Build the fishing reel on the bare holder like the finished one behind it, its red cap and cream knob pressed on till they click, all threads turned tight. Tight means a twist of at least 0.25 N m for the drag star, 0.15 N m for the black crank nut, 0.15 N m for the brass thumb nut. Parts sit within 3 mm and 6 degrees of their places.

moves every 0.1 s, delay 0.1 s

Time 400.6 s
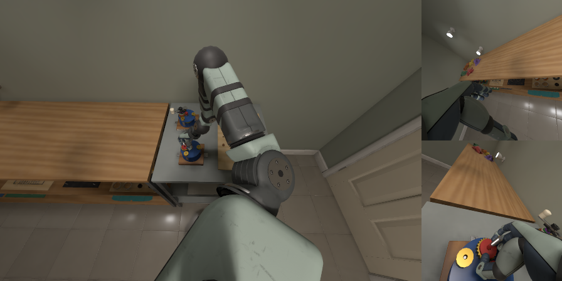C555 R462662353489596473422508562016t514519591i515558591m505537556r492535550e498549342 L364578242500600500581500442080t513510603i518411604m503411605r489410602e409530166 E446555

hold
Rt500501499i500498500
Rt500501500i500499500
Rt500499500i500501500
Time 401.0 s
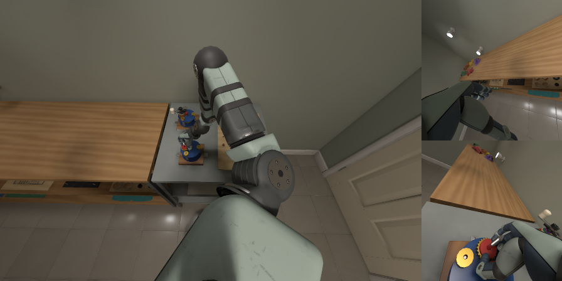C555 R462662353489596473422508562016t514519591i515558592m505537556r492535550e498549342 L364578242500600500581500442080t513510603i518411604m503411605r489410602e409530166 E446555

hold
Rt500498500i500501500
Rt500498500i500502500
Rt499497500i499504500m500499503r500499502
Ri499504500m500499504r500499504
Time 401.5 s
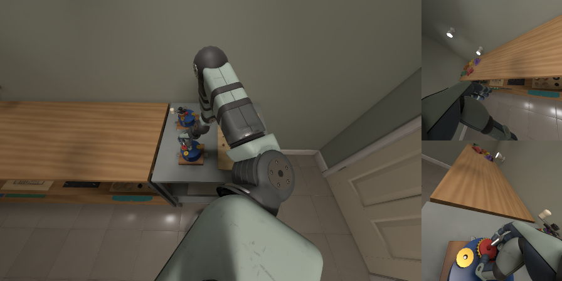C555 R462662353489596473422508562019t514517591i515560592m505537556r492535550e498549342 L364578242500600500581500442080t513510603i518411604m503411605r489410602e409530166 E446555

Rm500500504r500499504
Rm500500503
Rr500500502
hold
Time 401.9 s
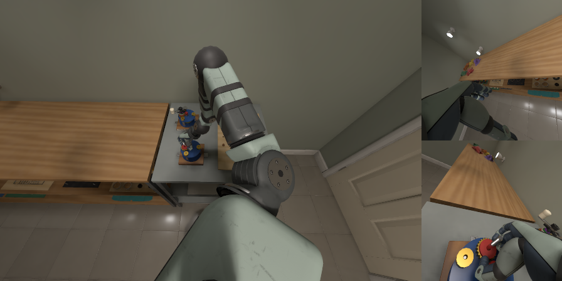C555 R462662353489596473422508562023t513515591i514564592m505536562r492534555e498549342 L364578242500600500581500442080t513510603i518411604m503411605r489410602e409530166 E446555

Rm500500501
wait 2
R501495499i500501500
R501488499
R501476499
R504467500500499500500
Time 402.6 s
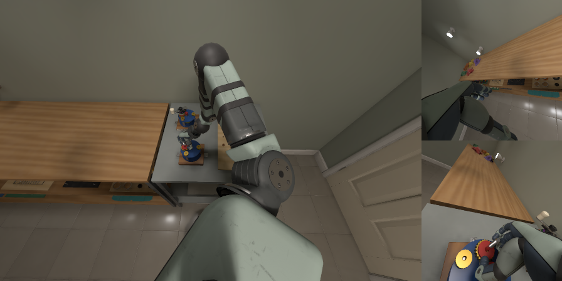C555 R462659352489596473422508562023t513515591i514564592m505537562r492534555e499547341 L364578242500600500581500442080t513510603i518411604m503411605r489410602e409530166 E446555

R514467504501497500500
R526475508501495500500
R540488513501493501500
R549500516501492502500
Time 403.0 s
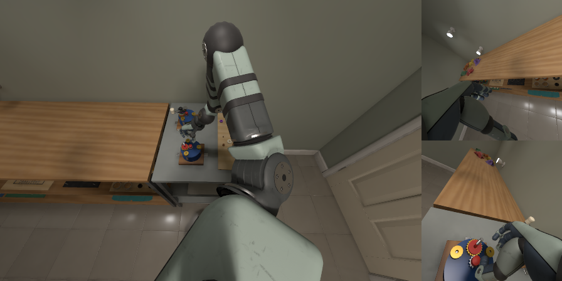C555 R469647355490596474419507559023t513515591i514564592m505537562r492534555e505536338 L364578242500600500581500442080t513510603i518411604m503411605r489410602e409530167 E446555

R553510518501491502500
R552515517501491502500
R550520516501491501500
R549523515502492501500
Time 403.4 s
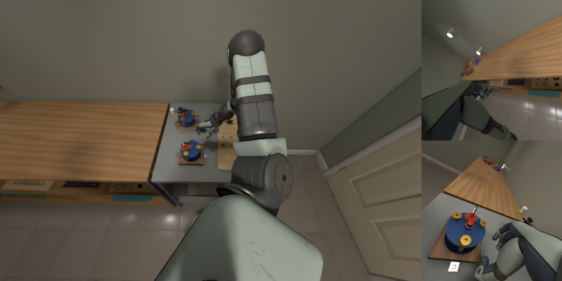C555 R490652362491596475412504548023t513515591i514564592m505537562r492534555e519541344 L363578242500600500581500442080t513510603i518411604m503411605r489410602e408530166 E446555

R548525515502492502500
R547526515501492502500
R546527515501492502500
R545527514501492501500
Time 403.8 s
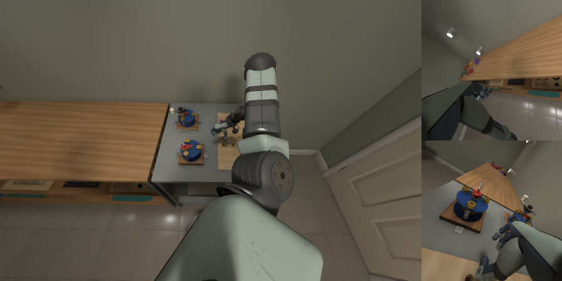C555 R510663369492597475407502537023t513515591i514564592m505537562r492534555e533555349 L363578242500600500581500442080t513510603i518411604m503411605r489410602e408530166 E446555

R539527512501493501500
R530525509501495501500
R519520505501497501500
R509513502
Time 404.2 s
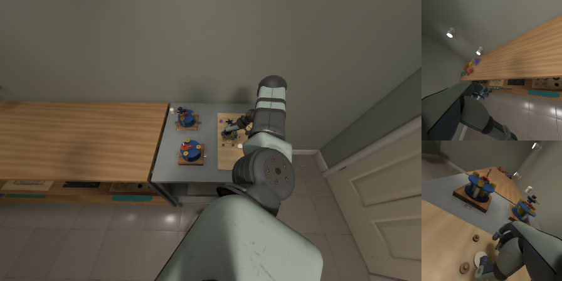C555 R525674374492597475404500528023t513515591i514564592m505537562r492534555e547571348 L363578242500600500581500442080t513510603i518411604m503411605r489410602e408530166 E446555

R502506500
hold
hold
hold
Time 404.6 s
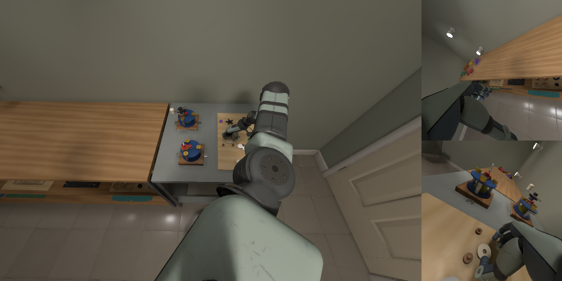C555 R526677374492597475404499527023t513515591i514564592m505537562r492534555e551576347 L363578242500600500582500442080t513510603i518411604m503411605r489410602e408530166 E446555

R500499499
hold
hold
R500501499
R500504499
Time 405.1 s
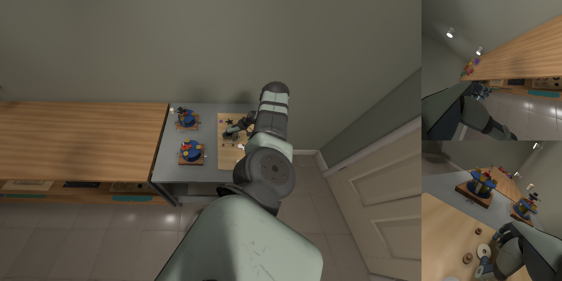C555 R526677374492597476404499527023t513515591i514564592m505537562r492534555e550576347 L363578242500600500581500442080t513510603i518411604m503411605r489410602e408530166 E446555

R500509498
R500513498
R500512499
R501508499
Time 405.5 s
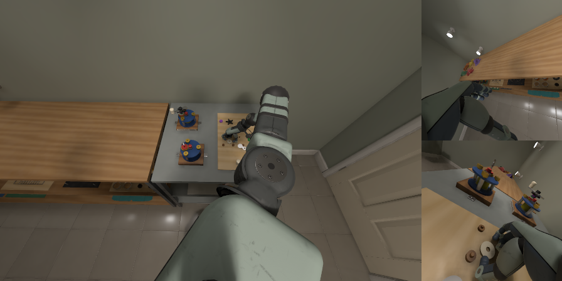C555 R526682374492597475404499527023t513515591i514564592m505537562r492534555e552579346 L363578242500600500581500442080t513510603i518411604m503411605r489410602e408530166 E446555

R500503499
Rt499499500
hold
Ri499500500
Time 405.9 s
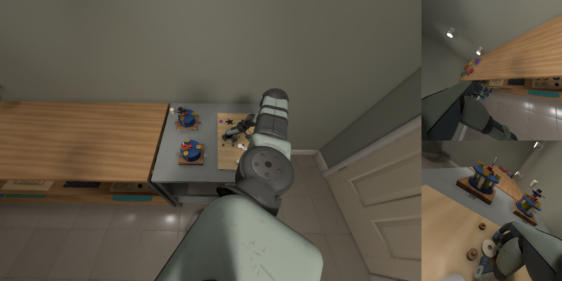C555 R526683375492597476404499527023t514514590i514564591m505537562r492534555e552581346 L363578242500600500582500442080t513510603i518411604m503411605r489410602e408530167 E446555

Rt499501501i499499501
Rt500504501i500495501
hold
Rt500504500i501495500
Ri501495500
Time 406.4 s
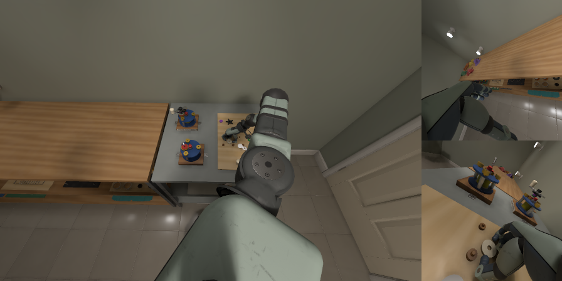C555 R526683375492597476404499527020t514516590i514561591m505537562r492534555e552581346 L363578242500600500581500442080t513510603i518411604m503411605r489410602e408530167 E446555

Ri500495500
Rt499503501i500496501
Rt499501500i500500501
Rt499502500i500498499m500500499r500500499
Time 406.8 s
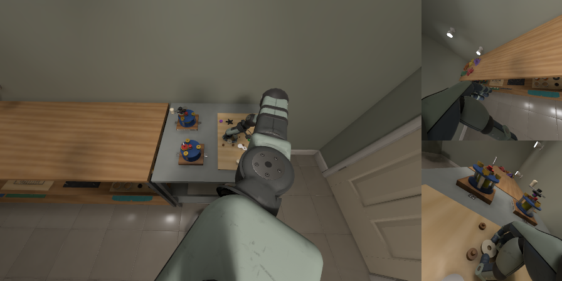C555 R526683375492597476404499527016t515518590i514556591m505537562r492534555e552581346 L363578242500600500581500442080t513510603i518411604m503411605r489410602e408530167 E446555

Rt500504499i501496498m500500497r500500497
hold
Rt500504500i501495499m500500497
Rm500500497r500500498
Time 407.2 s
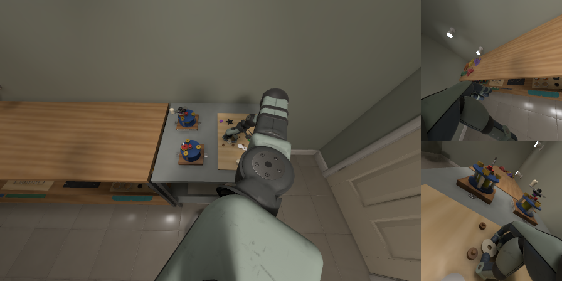C555 R526683375493597476404499527015t515519590i515557591m505537560r492534553e552581346 L363578242500600500581500442080t513510603i518411604m503411605r489410602e408530167 E446555

hold
hold
R499500498t499502499m500500497r500500498
R499498498i500496499
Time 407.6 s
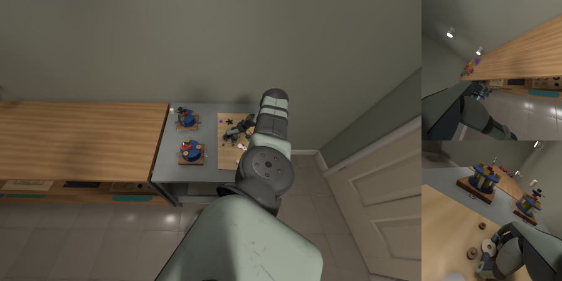C555 R526683375493597476404500527014t515520590i515557591m505537557r492534551e552581346 L363578242500600500581500442080t513510603i518411604m503411605r489410602e408530167 E446555

R499494498r500501498
R499490498t499501499i500497499
R500488498m500500501r500501500
R500488498m500500502r500500501
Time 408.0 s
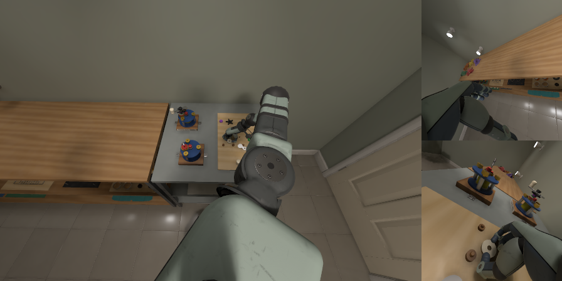C555 R526681374492597476404499527014t514520590i514557592m505537555r492535549e552579346 L363578242500600500581500442080t513510603i518411604m503411605r489410602e408530166 E446555

R498485498500501500500
R493481496500502500500
R482476493500505500500
R471473489500508500500e474464505
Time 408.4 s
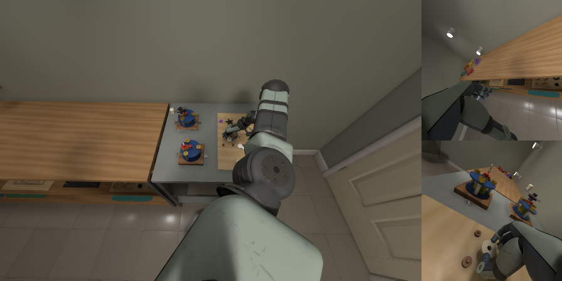C555 R524675374492597476404499529014t514520590i514557592m505537556r492535550e549573347 L363578242500600500582500442080t513510603i518411604m503411605r489410602e408530166 E446555

R463470486500510500500e471459502
R460470484500512500500
R459470484500513500500
R458470483500513500500
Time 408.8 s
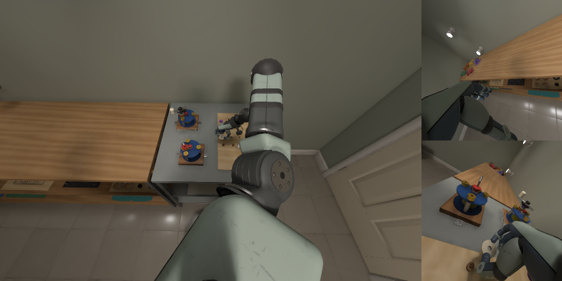C555 R510663369489597477409499542014t514520590i514557592m505537556r492535550e538557348 L363578242500600500582500442080t513510603i518411604m503411605r489410602e408530166 E446555

R457471483500512500500
R457472483500512500500
R455475483500513500500
R453479482500514500500
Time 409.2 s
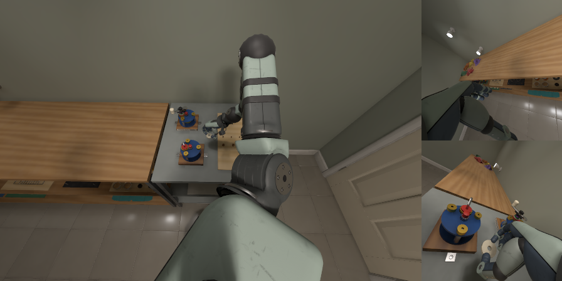C555 R493651363485597480419499558014t514520590i514557592m505537556r492535550e526542344 L363578242500600500582500442080t513510603i518411604m503411605r489410602e408530166 E446555

R452485481500514500500
R453491482500514500500
R458498484500512501500
R465504487500510501500
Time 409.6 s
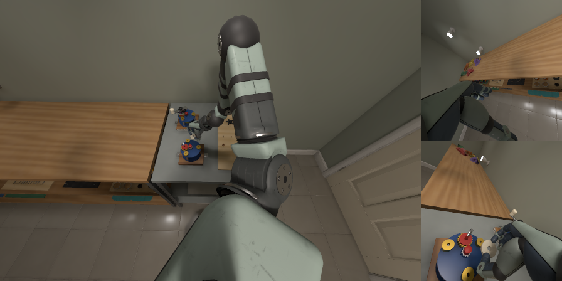C555 R473645356481597483432499574014t514520590i514557592m505537557r492535550e511533338 L363578242500600500582500442080t513510603i518411604m503411605r489410602e408530166 E446555

R478507491500507500500
R490508496500504500500
R498505499
hold
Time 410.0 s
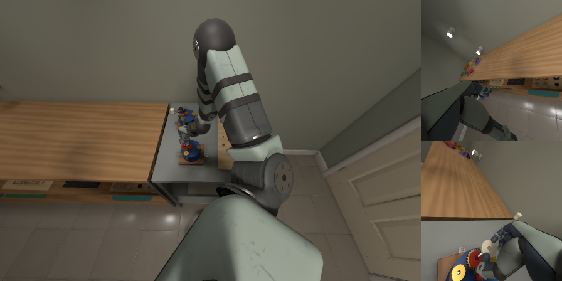C555 R462647352479597486441499580014t514520590i514557592m505537557r492535550e500534335 L364578242500600500581500442080t513510603i518411604m503411605r489410602e409530166 E446555

hold
hold
Rt501500500m500500501r500500501
hold
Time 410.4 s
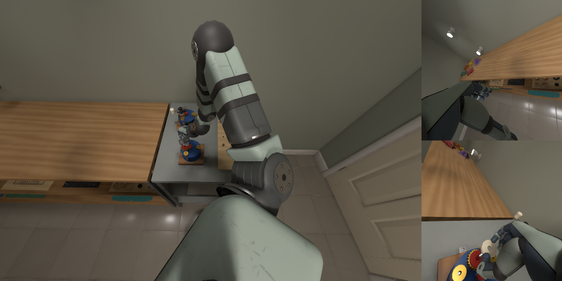C555 R462648352479597485441499581014t514520590i514557592m505537557r492535550e499535335 L364578242500600500582500442080t513510603i518411604m503411605r489410602e408530166 E446555

hold
R502500500
hold
hold
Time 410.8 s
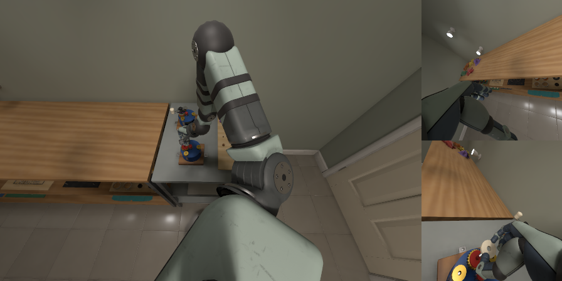C555 R462648352479597485441499581015t515519591i514556591m505537557r492535551e499535335 L364578242500600500581500442080t513510603i518411604m503411605r489410602e409530166 E446555

hold
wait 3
R500501501497500497500
R500502502495499494500
R500503501496499495500
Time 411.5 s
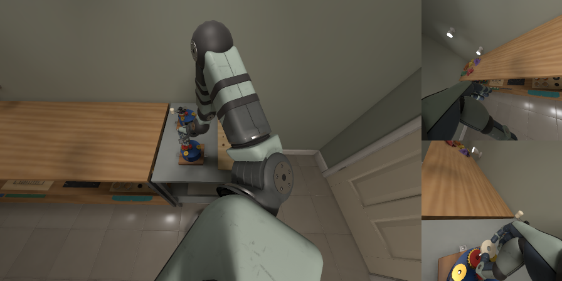C555 R462649353481597483441503580015t515519591i514556591m505537557r492535551e499535335 L364578242500600500581500442080t513510603i518411604m503411605r489410602e408530166 E446555

R500503500
R501502499
hold
hold
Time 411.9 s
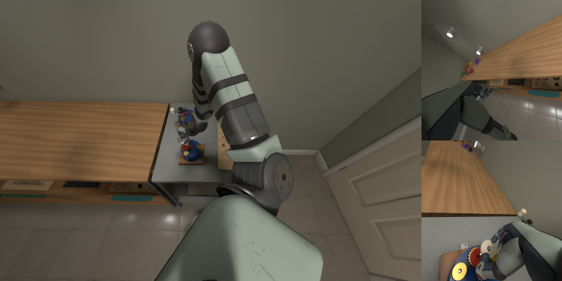C555 R462650353484597480440507580015t515519591i514556591m505537557r492535551e497535334 L364578242500600500581500442080t513510603i518411604m503411605r489410602e409530166 E446555

hold
hold
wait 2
Rt499502499i500498500
R501500499
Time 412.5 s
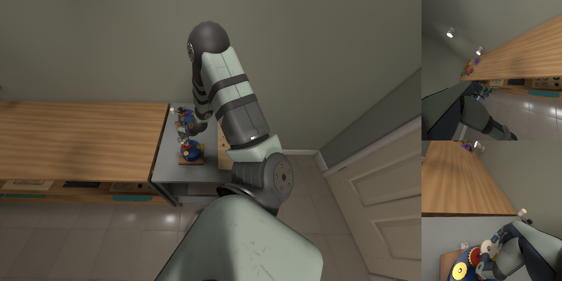C555 R462650353484597480440507580015t515519591i514556591m505537557r492535551e497535334 L364578242500600500581500442080t513510603i518411604m503411605r489410602e409530166 E446555

R501501499
R500502499499501500500
R500503499
R501504499500500500500
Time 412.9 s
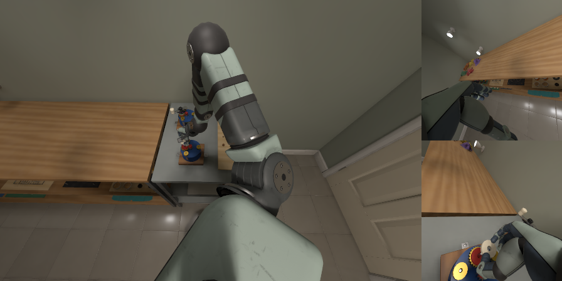C555 R462650353484597480441507580014t514520591i514557592m505537557r492535551e497535334 L364578242500600500581500442080t513510603i518411604m503411605r489410602e409530166 E446555

R501505500
R501504500
hold
hold
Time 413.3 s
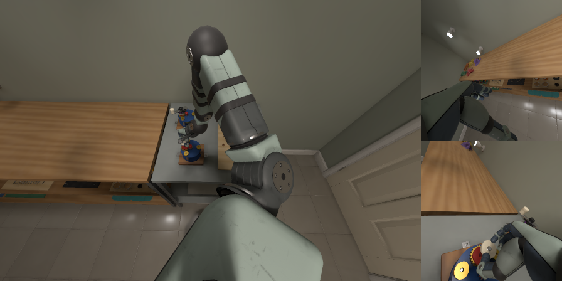C555 R462652353484597480441507580014t514520591i514557592m505537557r492535551e496537335 L364578242500600500581500442080t513510603i518411604m503411605r489410602e409530166 E446555

hold
R501503500
R501508500
R501516500
R501520500
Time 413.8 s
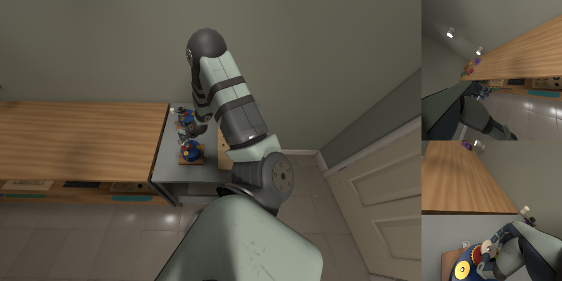C555 R462654353484597480441507580014t514520591i514557592m505537557r492535551e496539336 L364578242500600500581500442080t513510603i518411604m503411605r489410602e409530166 E446555

R501518500
R501513500
hold
R501502499
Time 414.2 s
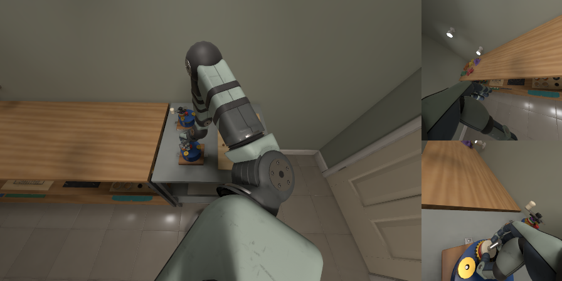C555 R462661353484597480441507580014t514520591i514556592m505537557r492535551e494545338 L364578242500600500581500442080t513510603i518411604m503411605r489410602e409530166 E446555

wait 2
Rt500501499i500498499
Rt500501500i500499500
Rt500499500i500501500
hold
